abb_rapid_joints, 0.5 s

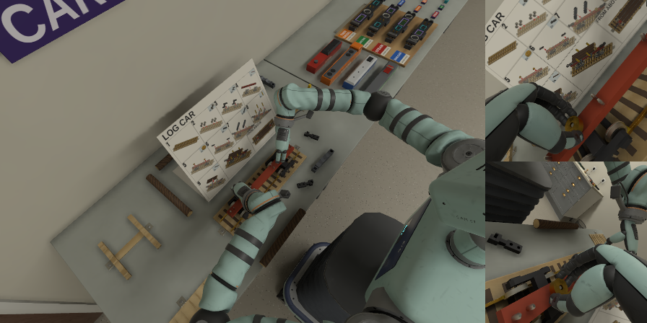R joints 67 42 -46 82 139 -103 -37, 492 -98 934, -2 6 -100, -44 90 6, 17, tips 12 24 104, 20 53 104, 5 54 104. L joints 67 52 -60 123 68 -101 106, 493 102 934, 8 0 -100, -99 12 -8, 17, tips 13 -25 104, 21 -55 106, 5 -53 105. Torso joints 235. Base. Camera 269 315 1711, 35 -35 -87, -76 -65 -4
T_ROB_R: MoveAbsJ [66.5,42.5,-45.7,82.0,139.2,-103.5,-37.2], vmax, fine, tool0;
T_ROB_R: g_MoveTo 17.3;
T_ROB_R: Set_thumb [12.1,23.6,103.7];
T_ROB_R: Set_index [19.8,53.2,104.5];
T_ROB_R: Set_middle [5.1,53.9,104.3];
T_ROB_L: MoveAbsJ [67.2,51.6,-60.3,122.5,67.5,-100.9,105.8], vmax, fine, tool0;
T_ROB_L: g_MoveTo 16.5;
T_ROB_L: Set_thumb [13.1,-24.8,104.0];
T_ROB_L: Set_index [20.7,-54.6,105.6];
T_ROB_L: Set_middle [4.8,-53.2,105.0];
Set_torso [234.6];
Set_base [0.0,0.0,0.0];

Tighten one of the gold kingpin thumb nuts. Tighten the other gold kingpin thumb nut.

T_ROB_R: MoveAbsJ [56.2,53.4,-44.4,111.1,90.3,-70.3,22.4], vmax, fine, tool0;
T_ROB_R: g_MoveTo 2.2;
T_ROB_R: Set_thumb [13.9,37.5,99.7];
T_ROB_R: Set_index [18.8,46.9,102.7];
T_ROB_R: Set_middle [4.9,48.4,102.5];
T_ROB_L: MoveAbsJ [65.7,60.9,-58.6,111.1,91.5,-56.5,20.4], vmax, fine, tool0;
T_ROB_L: g_MoveTo 2.2;
T_ROB_L: Set_thumb [12.9,-31.4,102.0];
T_ROB_L: Set_index [19.6,-50.1,104.4];
T_ROB_L: Set_middle [5.7,-50.2,103.9];
Set_base [0.0,0.1,0.0];
